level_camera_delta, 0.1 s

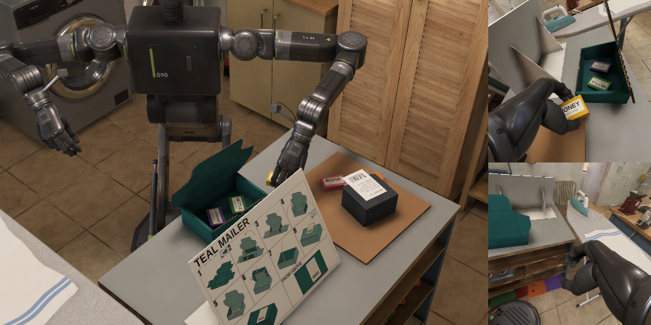R -497 1206 1459, 46 88 8, 17 0 -99, 30, tips 15 24 124, 23 70 126, 6 69 125, -10 40 66, -21 39 59. L 85 1323 1438, -24 97 9, 33 0 95, 41, tips 15 -17 125, 23 -73 125, 6 -73 125, -10 -43 56, -22 -42 51. Base. Camera 2279, -1 66 75, 100 1 0

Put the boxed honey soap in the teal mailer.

R500500500500500500499t500500500i500499500m500500500l500500500 L487494497500534500485t501482497i499509499m500509498r500500501l500500500 B500500500
